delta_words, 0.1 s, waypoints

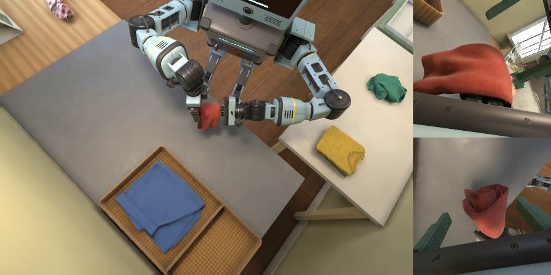R 82 832 439, 22 98 -1, 4 0 100, 110. L 122 883 443, -98 22 4, -13 -71 69, 4. Base. Camera 1041, 13 93 34, 99 -14 0

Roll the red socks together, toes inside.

R right 5 down 28 away 8 tipaway 0 L down 1 near 1 tipaway 0 close 4 B500500500
